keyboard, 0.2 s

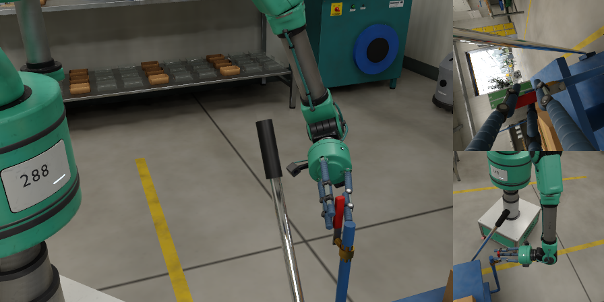R 218 557 780, -9 27 -96, -48 83 28, 34. Camera 714, -1 45 89, 100 3 0

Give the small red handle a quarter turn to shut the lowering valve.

> a7 f1 s2 i2 l5 x9
